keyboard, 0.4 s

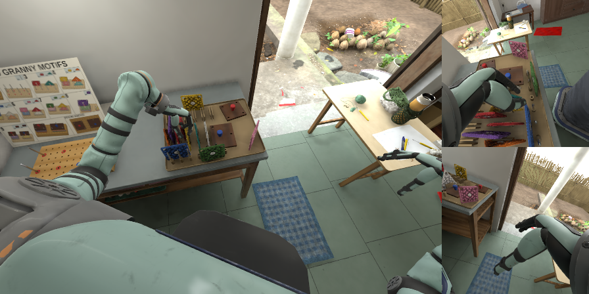R 449 442 176, -42 91 0, 0 0 100, 81, tips 13 -10 103, 18 89 104, 3 90 105. L -137 472 344, 7 88 -46, -80 -22 -55, 6, tips 13 -26 104, 13 -52 105, 6 -36 62. Base. Head 20 54. Camera 617, -2 85 52, 100 3 0

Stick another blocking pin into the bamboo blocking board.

L> d80 f19 w7 i2 e16 l8 x1
